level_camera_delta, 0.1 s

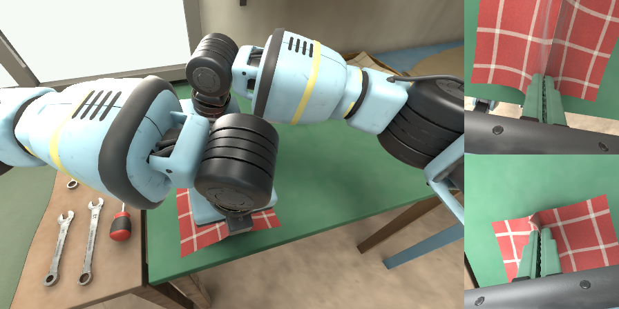R -59 358 350, -16 97 17, 96 11 27, 2. L -5 359 167, -5 98 20, 97 0 26, 2. Base. Head -5 49. Camera 1194, 0 76 65, 100 0 0

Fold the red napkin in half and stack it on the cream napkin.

R500499501500500501502 L501499500500500500498 B500500500 E500500
